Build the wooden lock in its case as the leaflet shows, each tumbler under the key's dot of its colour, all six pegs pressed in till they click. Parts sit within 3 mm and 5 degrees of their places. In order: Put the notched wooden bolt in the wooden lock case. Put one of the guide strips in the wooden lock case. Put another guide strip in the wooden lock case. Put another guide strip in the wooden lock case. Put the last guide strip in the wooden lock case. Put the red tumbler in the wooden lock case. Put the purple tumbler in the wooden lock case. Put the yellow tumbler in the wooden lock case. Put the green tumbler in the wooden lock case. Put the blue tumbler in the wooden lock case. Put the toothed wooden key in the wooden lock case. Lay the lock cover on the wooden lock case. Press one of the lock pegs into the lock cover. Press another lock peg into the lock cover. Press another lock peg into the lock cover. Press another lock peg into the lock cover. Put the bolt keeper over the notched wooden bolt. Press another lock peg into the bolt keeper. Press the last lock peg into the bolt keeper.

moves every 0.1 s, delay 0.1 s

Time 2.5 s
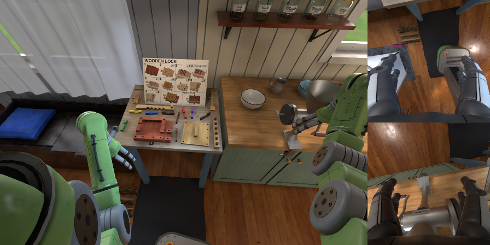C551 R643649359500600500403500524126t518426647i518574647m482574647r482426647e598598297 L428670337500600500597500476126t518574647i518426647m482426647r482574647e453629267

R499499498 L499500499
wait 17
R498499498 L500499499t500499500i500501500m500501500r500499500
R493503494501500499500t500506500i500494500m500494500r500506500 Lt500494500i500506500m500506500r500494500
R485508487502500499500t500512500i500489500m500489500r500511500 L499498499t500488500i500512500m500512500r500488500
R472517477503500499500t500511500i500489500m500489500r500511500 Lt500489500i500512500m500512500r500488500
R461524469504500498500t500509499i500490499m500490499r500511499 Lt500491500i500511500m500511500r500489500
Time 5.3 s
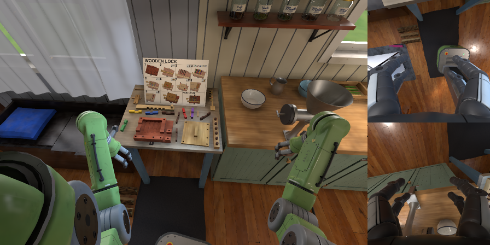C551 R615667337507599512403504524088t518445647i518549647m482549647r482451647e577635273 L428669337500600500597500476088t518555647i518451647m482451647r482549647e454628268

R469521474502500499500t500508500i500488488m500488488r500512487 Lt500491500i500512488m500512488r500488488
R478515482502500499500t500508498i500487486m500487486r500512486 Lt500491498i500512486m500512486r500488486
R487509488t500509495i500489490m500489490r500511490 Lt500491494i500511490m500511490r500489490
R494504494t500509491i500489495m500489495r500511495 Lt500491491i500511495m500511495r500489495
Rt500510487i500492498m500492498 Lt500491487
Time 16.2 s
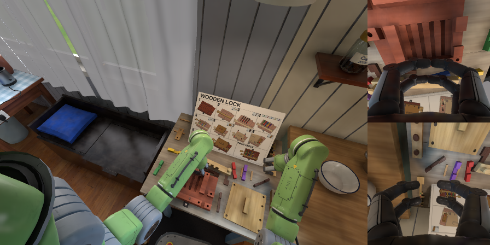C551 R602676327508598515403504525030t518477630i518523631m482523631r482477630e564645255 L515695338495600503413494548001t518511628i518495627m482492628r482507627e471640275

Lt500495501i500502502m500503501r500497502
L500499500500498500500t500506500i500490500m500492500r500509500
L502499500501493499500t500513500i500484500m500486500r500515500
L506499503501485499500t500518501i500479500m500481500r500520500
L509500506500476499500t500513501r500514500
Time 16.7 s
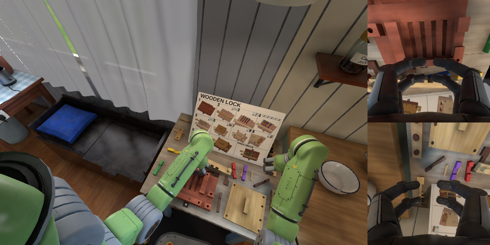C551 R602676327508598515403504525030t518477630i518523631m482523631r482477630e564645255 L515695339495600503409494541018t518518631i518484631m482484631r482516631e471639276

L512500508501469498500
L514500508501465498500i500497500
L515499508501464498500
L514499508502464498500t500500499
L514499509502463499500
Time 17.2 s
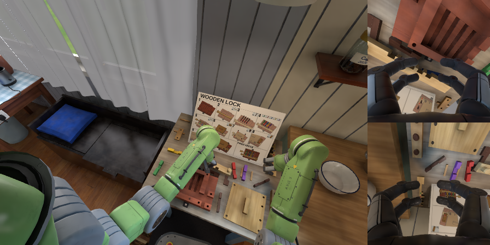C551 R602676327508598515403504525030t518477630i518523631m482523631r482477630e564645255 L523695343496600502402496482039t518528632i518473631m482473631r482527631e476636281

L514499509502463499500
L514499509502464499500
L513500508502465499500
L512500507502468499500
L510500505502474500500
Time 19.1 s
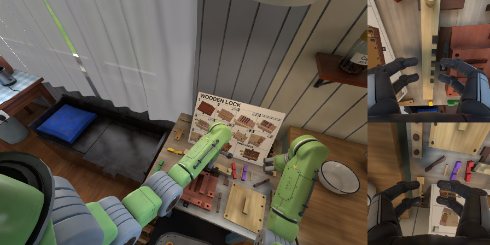C551 R602676327508598515403504525030t518477630i518523631m482523631r482477630e564645255 L534698350495600503456500410039t518528631i518473631m482473631r482527631e486629290

L499515500
L499512500t500496500i500503500m500503500r500497500
L499506499500500499500t500494500i500505500m500505500r500495500
Li500505500m500505500r500495500
Li500505500m500505500r500495500
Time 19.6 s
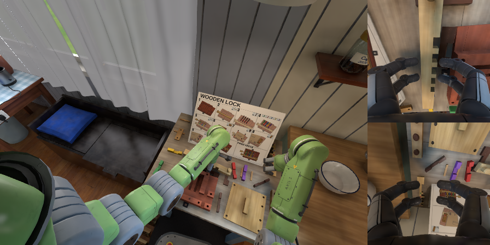C551 R602676327508598515403504525030t518477630i518523631m482523631r482477630e564645255 L534704350495600502456500410034t518525631i518475631m482475631r482525631e486630291

Lt500498500i500505500m500505500r500495500
Lt500501499i500503499m500503499r500497499
Lt500496497i500510495m500510495r500490495
Lt500491495i500516491m500516491r500483491
Lt500490495i500517491m500518490r500481490
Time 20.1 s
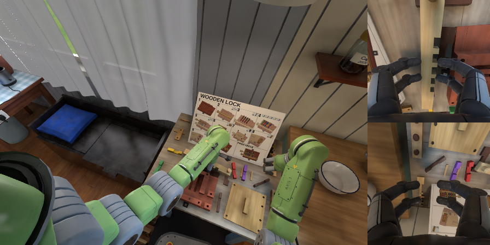C551 R602676327508598515403504525030t518477630i518523631m482523631r482477630e564645255 L534704350495600502456500410027t518523630i518479631m482479631r482522631e486630291

Li500515492
L499498499
L499491499499500499500
L498483499499502497500
L494479495498511497500
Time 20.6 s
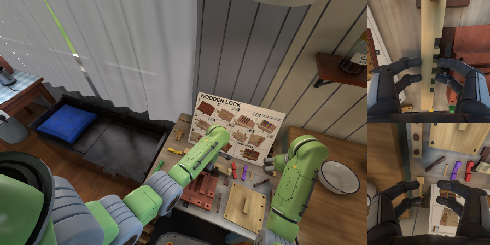C551 R602676327508598515403504525030t518477630i518523631m482523631r482477630e564645255 L534702350497600502455500411025t518522630i518480629m482479630r482521630e486630291

L491480490497522498500e490505493
L489487486498531499500e490508491
L487495484499537501500e490508489
L486499484499539502500e491507489
L487500484499539502500e491507489
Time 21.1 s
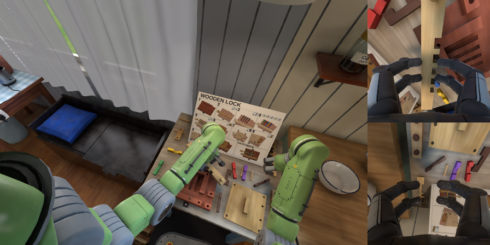C551 R602675327508598515403504525030t518477630i518523631m482523631r482477630e564645255 L529695344499600500417499444025t518522630i518480629m482479630r482521630e480633286

L487500484499538501500e491507488
L487500483499538501500e490508487
L486499483500538502500
L486499483500539502500
L487499484500539502500
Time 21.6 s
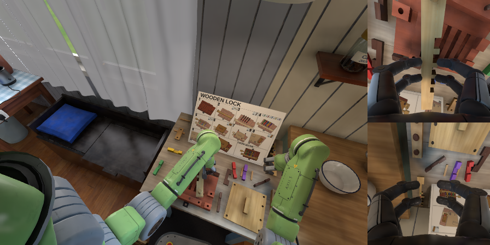C551 R602675327508598515403504524030t518477630i518523631m482523631r482477630e564645255 L522694335496600501401496514025t518522630i518480629m482479630r482521630e474637277

L487500484500538502500
L487500484500538501500
L487500483501538501500
L486500483501538501500
L486500483501539501500
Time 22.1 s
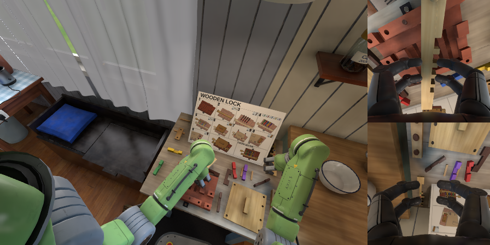C551 R602675327508598515403504525030t518477630i518523631m482523631r482477630e564645255 L515694327496600506436493576025t518522630i518480629m482479630r482521630e466640268

L486499484501539501500
L487499484501538501500
L487500484501537501500
L487500485502536500500
L488500487501532500500
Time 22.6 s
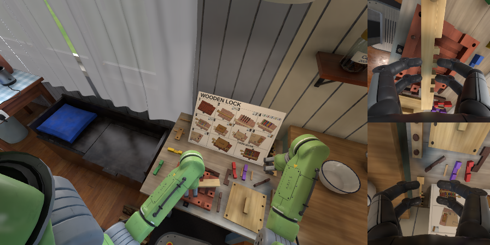C551 R603675327508598515403504525030t518477630i518523631m482523631r482477630e564645255 L508694319500600509502491600025t518522630i518480629m482479630r482521630e457642258

L490501489501525500500
L494505492501516500500
L497508496500508500500
L499505498500503500500
Li500515493m500517492r500482489
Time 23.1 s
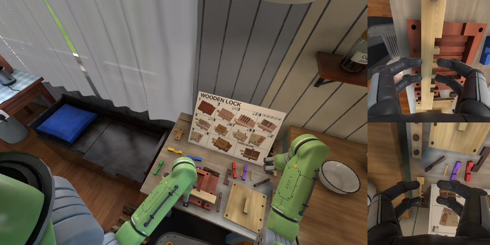C551 R603675327508598515403504525030t518477630i518523631m482523631r482477630e565645256 L505697315504599510535490593025t518522630i518480629m482479630r482521630e452643252

hold
hold
hold
hold
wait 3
L498505500501499500500
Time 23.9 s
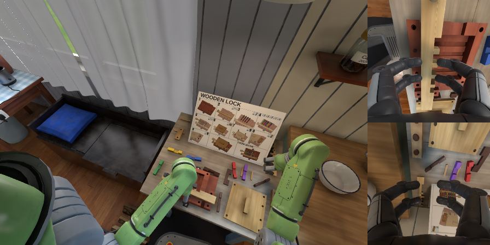C551 R603675327508598515403504525030t518477630i518523631m482523631r482477630e564645255 L505697315504599510535489593025t518522630i518480630m482479630r482521630e451643251

L497509501501498500500
L498508500501498500500
L499504499
hold
L499500498
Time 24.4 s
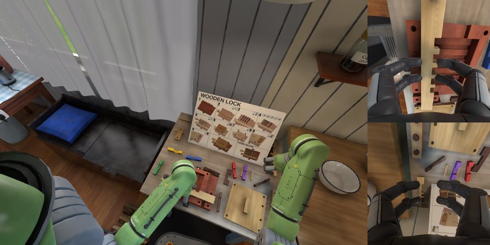C551 R603675327508598515403504525030t518477630i518523631m482523631r482477630e564645255 L504700315503599511533488594025t518522630i518480630m482479630r482521630e451643251

L499500497
hold
L499501499497500500500
L500502500495500501500
L500502500496500502500
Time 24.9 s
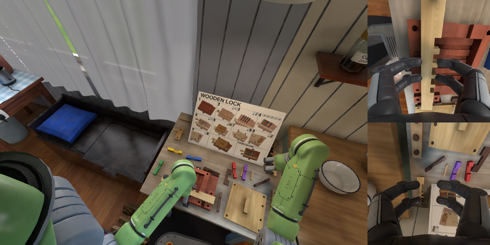C551 R603675327508598515403504525030t518477630i518523631m482523631r482477630e564645256 L504701315503600508533491594025t518522630i518480630m482479630r482521630e451643251

hold
L499499499500500500500
hold
hold
hold
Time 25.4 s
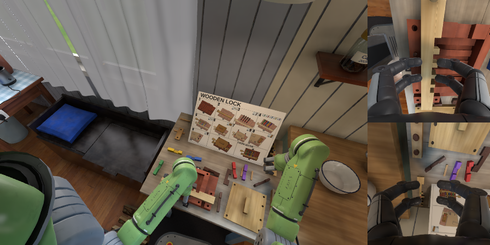C551 R603675327508598515403504525030t518477630i518523631m482523631r482477630e564645256 L504701315502600506533493594025t518522630i518480630m482479630r482521630e453644253

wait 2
L500502500497500501500
L500505500495500502500
L500505500
L500503500t500493497i500512495m500513494r500486493
Lt500498499i500504498m500505498r500495498
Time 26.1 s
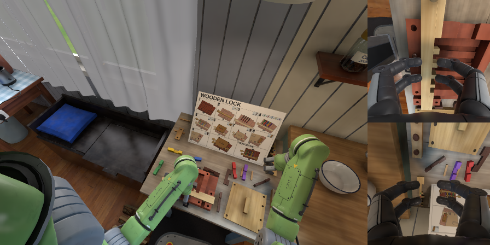C551 R603675327508598515403504525030t518477630i518523631m482523631r482477630e564645255 L504703315500600502533498594025t518522630i518480630m482479630r482521630e455644255

L499501499500500500500t500501500i500499500m500500501r500500501
Lt500501500m500499500r500501500
Lt500502499i500498500m500498500r500501499
Lt500502500i500497500m500497500r500502499
Lt500505500i500495500m500495500r500503499
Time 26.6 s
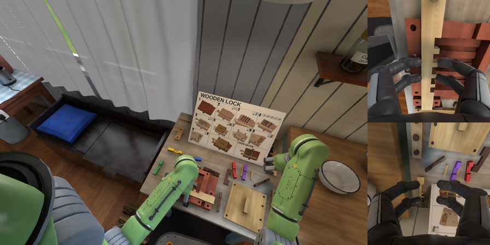C551 R603675327508598515403504525030t518477630i518523631m482523631r482477630e564645256 L504703315500600501533499594028t518523630i518479630m482478629r482523631e455644255

Lt500503500i500495501m500495501r500503500
Li500495501m500495501
Li500496501m500496502
L499499499m500496502
L499493499i500497501
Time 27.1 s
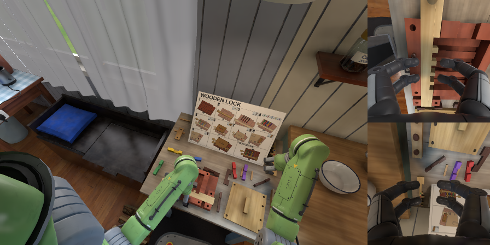C551 R602675327508598515403504525030t518477630i518523631m482523631r482477630e564645255 L504703315500600501533499594037t518527629i518475629m482474629r482526630e455644255

L499484499i500498501
L500468500499499500500m500501500
L503458502498496499500t500503501i500498501m500499500r500503501
Re500499500 L512467510498484496500t500507504i500493504m500493504r500509505e513496516
L522484518498472494500t500510510i500487512m500487512r500512511
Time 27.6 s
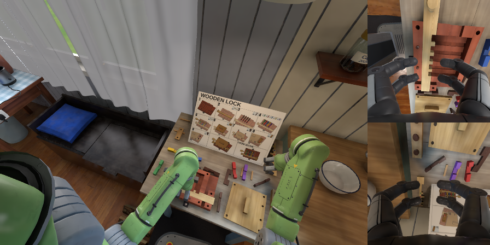C551 R603675327508598515403504525030t518477630i518523631m482523631r482477630e564645256 L506689316502600500528499596041t518529630i518471631m482472631r482527631e456642257

L527494522499466493500t500516516i500483515m500483515r500518515
L528498522500465493500t500517512i500486510m500487510r500514510
L528499520501464493500t500517507i500486505m500486505r500516506
L528499520503464493500
L528499520504465493500t500505500
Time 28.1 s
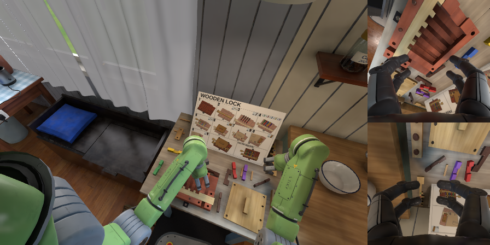C551 R602675327508598515403504525030t518477630i518523631m482523631r482477630e564645255 L522687329514599506458500591090t518554647i518448646m482447647r482553646e465641267

L528499519505465493500r500502500
L528500519506466494500
L527503518506468495500
L520513514505476496500
L511523508504485497500
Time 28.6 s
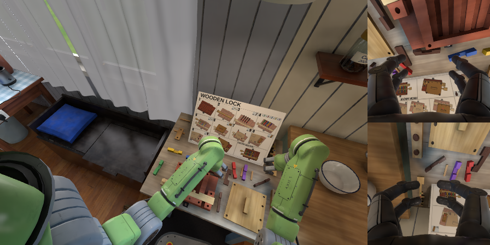C551 R602675327508598515403504525030t518477630i518523631m482523631r482477630e564645255 L536688339514597522416500555093t518555647i518446647m482445647r482555647e471640272

L504521503502493498500
L500513500501498499500
L499506499
hold
hold
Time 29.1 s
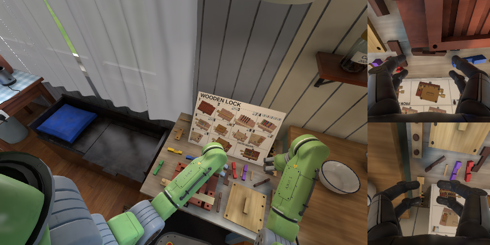C551 R602675327508598515403504525030t518477630i518523631m482523631r482477630e564645255 L538696341514596525411501546093t518555647i518446647m482445647r482555647e473641272

L499500499
hold
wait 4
L499505500
L500510500
L500513501501500500500
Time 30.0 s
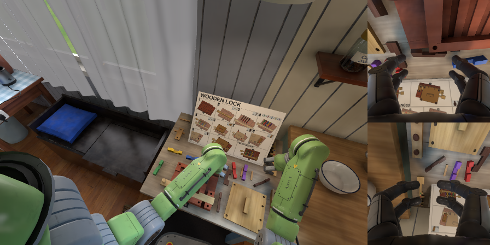C551 R602675327508598515403504525030t518477630i518523631m482523631r482477630e564645255 L538698341514596525412500547093t518555647i518446647m482445647r482555647e473641272

L500514501
L500513500
L500509500t500496500i500503500m500503500r500497500
Lt500494500i500505500m500508500r500491500
L499501499i500505500m500510500r500495500
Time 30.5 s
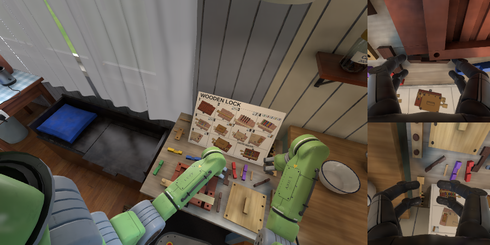C551 R602675327508598515403504525030t518477630i518523631m482523631r482477630e564645255 L538704341513596526412500547091t518554647i518447647m482447647r482553647e473641272

Li500505500m500505500r500495500
Li500505500m500504500r500496500
Li500505500
Lt500495500i500500501
Lt500494500i500499500
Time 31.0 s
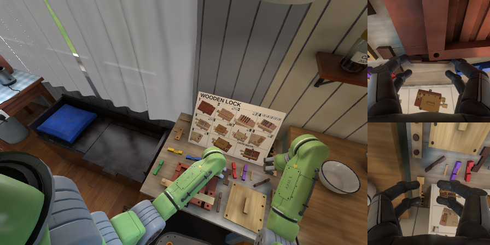C551 R602675327508598515403504525030t518477630i518523631m482523631r482477630e564645255 L538704341513596526412499547084t518552646i518452646m482455647r482546647e473641273

Lt500493500
Li500509500m500508500r500492500
Lt500490500i500519499m500516499r500484499
Lt500486499i500527497m500522497r500478497
hold
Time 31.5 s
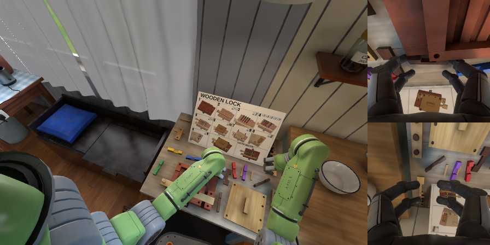C551 R602675327508598515403504525030t518477630i518523631m482523631r482477630e564645255 L538705341514596526412500547080t518548646i518452647m482465646r482535646e473642272

Lt500483499m500510496r500489497
L499498500t500484499i500522498m500502498r500498499
L499493500t500486499i500520498m500498500r500502500
L499486499t500487499i500518499m500494501r500505501
L499475499500499500500t500489499i500517499m500494501r500506501
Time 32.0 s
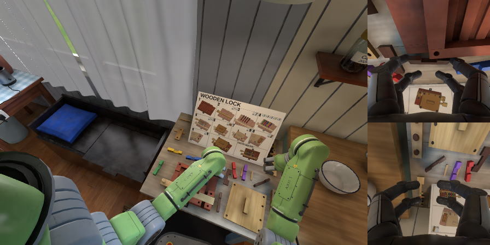C551 R602675327508598515403504525030t518477630i518523631m482523631r482477630e564645255 L538703341514596526412500547079t518548646i518453646m482477643r482524643e473641272

L497467499499497501500i500515499m500494501r500506501
L490472500494490503500t500491500i500514500m500495501r500505501
L481482501489481505500i500513500m500496501r500504501
L476491502485475505500t500492500m500497501r500503501
L474497502483473504500
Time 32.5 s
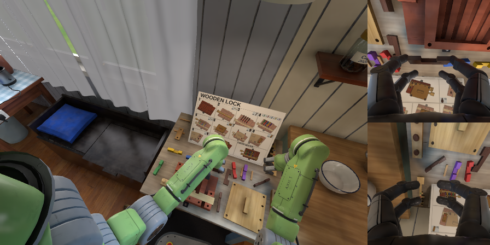C551 R602675327508598515403504525030t518477630i518523631m482523631r482477630e564645255 L531690341504599515403500523080t518548646i518452647m482469645r482531645e475637277

L473499503483473502500t500491500i500515499m500501500r500500499
Re500499501 L472500502483473501500t500490500i500516499r500499499e500493519
L472500502483473499500r500498499
L472499502483473497500r500499500
L471499501483473495500i500515500
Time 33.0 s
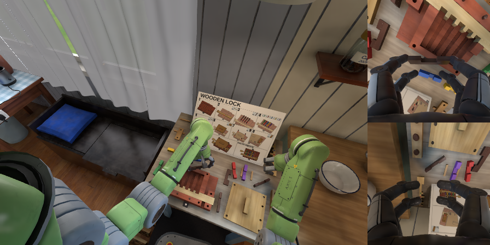C551 R602675327508598515403504525030t518477630i518523631m482523631r482477630e564645255 L519691342503599487402500478080t518548646i518452646m482469645r482531644e475634284

L471500501484474494500
L471501501485474492500
L471500501486473491500
L470500500487473490500
L471500500488474488500
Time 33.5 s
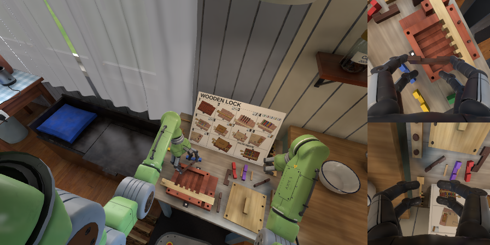C551 R602675327508598515403504525030t518477630i518523631m482523631r482477630e564645255 L503690342533589467429500429080t518548646i518452647m482469645r482530645e464631287

L472501499490475487500
L474502499492476487500
L479509499494481490500
L485517498496487493500
L492517499498493496500
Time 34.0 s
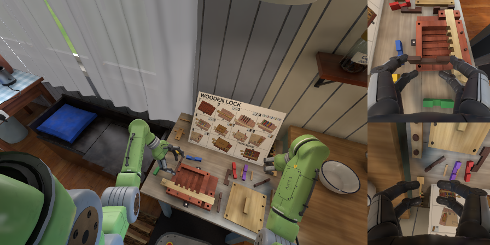C551 R603675327508598515403504525030t518477630i518523631m482523631r482477630e565645255 L492693342561575473460500408080t518548646i518452647m482469645r482530645e457632283

L498513499
L500507499
hold
L500499499
hold
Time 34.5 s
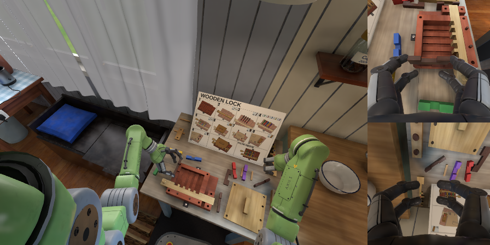C551 R603675327508598515403504525030t518477630i518523631m482523631r482477630e564645255 L491698342563573475464500407080t518548646i518452647m482469645r482530645e456634283

hold
hold
hold
L501502500500500498500
L502504500499499495500
L501505499499499495500
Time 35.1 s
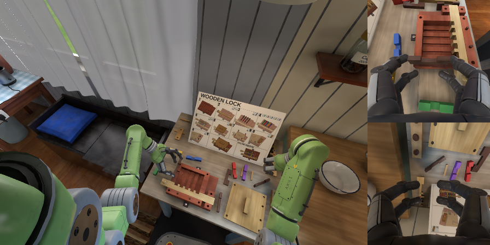C551 R603675327508598515403504525030t518477630i518523631m482523631r482477630e564645255 L491698342564572475464500407080t518548646i518452647m482469645r482530645e456634283

L500505499499500496500
hold
Lt500493500i500512500
Lt500498500i500504500
Lt500501500i500499500m500500501r500500501
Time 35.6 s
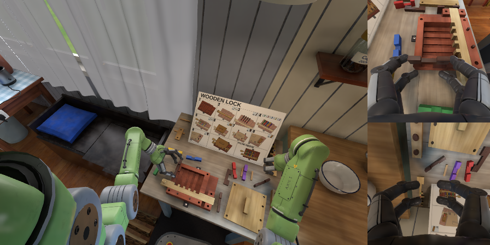C551 R603675327508598515403504525030t518477630i518523631m482523631r482477630e564645255 L492700342569568474464501407080t518548646i518452647m482469645r482530645e455635285

Lt500501500i500499500m500499502r500501502
Lt500502500i500498500m500498502r500502502
Lt500502500i500498500m500497502r500503502
Lt500505500i500494500m500491501r500509501
Lm500484501r500516501
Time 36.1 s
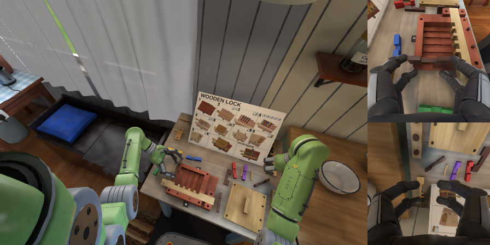C551 R603675327508598515403504525030t518477630i518523631m482523631r482477630e564645255 L491700342568568474464501407085t518551646i518449647m482467647r482532647e455635285

Li500497500m500484500r500517500
Li500500499m500487499r500513499
Lt500499500i500501500m500492499r500508499
Lt500499500
hold
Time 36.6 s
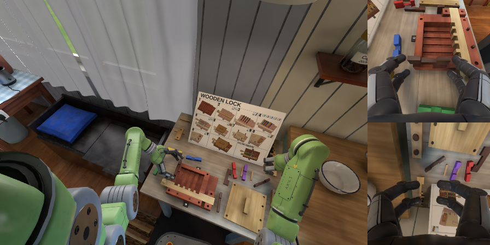C551 R603675327508598515403504525030t518477630i518523631m482523631r482477630e564645255 L491700342568568474464501407093t518554646i518446646m482448647r482552647e455635285

hold
L500498499m500499500r500501500
L501492499
L501485499501501502500
L502482498505505512500e507498491
L505483497510509523500e512499486
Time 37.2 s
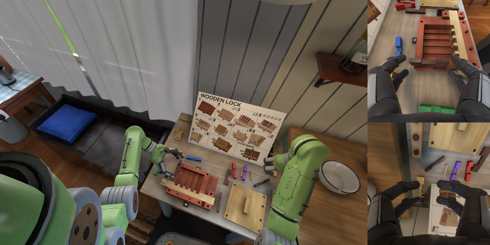C551 R603675327508598515403504525030t518477630i518523631m482523631r482477630e564645255 L492697342567569474464501407092t518554646i518446647m482447647r482553647e455634284

L508485496514512528500e514498485
L508486496516513530500e514498485
Re500499501 L508488496517513529500e512502485
L507489496517513526500t500497501i500502500m500502500r500498500
L505492497514515518500t500491501i500508500m500507500r500492500
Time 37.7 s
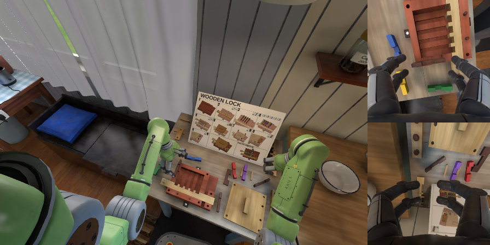C551 R602675327508598515403504525030t518477630i518523631m482523631r482477630e564645255 L494690341520597487444501417092t518554646i518446647m482446647r482553647e461634275

L502495498509517511500t500488497i500512498m500511498r500489497
L500498499504518505500i500512495m500511495r500489494
L500500499501519501500t500495495i500512489m500512489r500488488
L499500499500519500500t500496495i500512486m500513486r500487487
L499500499499519500500t500493491i500511489m500511489r500489490
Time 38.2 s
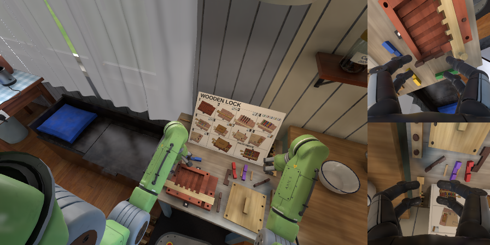C551 R603675327508598515403504525030t518477630i518523631m482523631r482477630e564645255 L495688341500600501421500439064t518541643i518461642m482460642r482539641e463636271

L500500499500518500500t500489489i500510494m500510494r500490495
L500500499500518500500t500490491i500510498m500509498r500491498
L499500499500518500500i500511499m500511499r500489499
L499500499500518500500t500496499i500507500m500506500r500494500
L499500499500519500500t500494500i500505500m500505500r500495500
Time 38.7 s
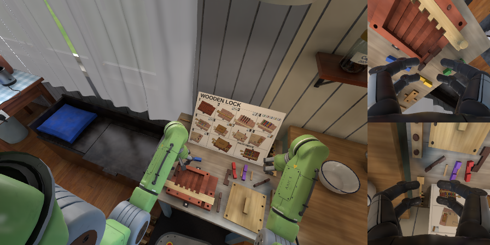C551 R602675327508598515403504525030t518477630i518523631m482523631r482477630e564645255 L495688341500600500405500470035t518528631i518477631m482477631r482523631e463637271

L500500499500519500500t500493500i500504500m500504500r500496500
L500500499500518500500t500493500i500501500m500501500r500499500
L500500499500518500500t500499499i500505498m500505498r500495498
L499500500500518500500t500499500i500501500m500502500r500499500
L499500500500518500500t500498500m500501500
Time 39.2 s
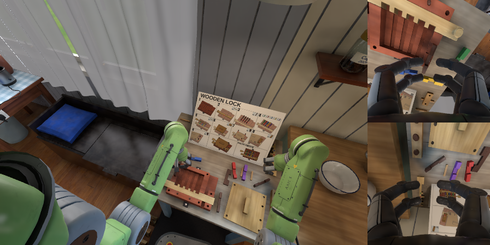C551 R603675327508598515403504525030t518477630i518523631m482523631r482477630e564645255 L495689341500600500400500505021t518520631i518483630m482482631r482517631e463637271

L499501499500518500500t500496499i500504499m500504499r500496499
L499502498500517500500t500497500i500500501m500500501r500500501
L500506499500511500500t500498499i500502499m500502499r500498499
L500509499500505500500t500498501i500498501m500498501r500502501
L500506499
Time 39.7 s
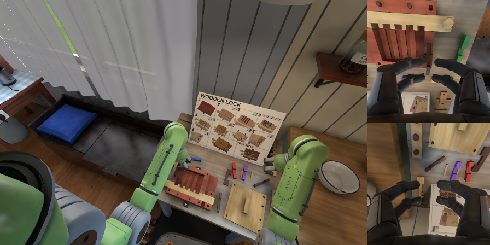C551 R603675327508598515403504525030t518477630i518523631m482523631r482477630e564645255 L495690341500600500406500535016t518517630i518486630m482485630r482515630e463638271

L499501500
hold
hold
hold
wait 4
L500507499
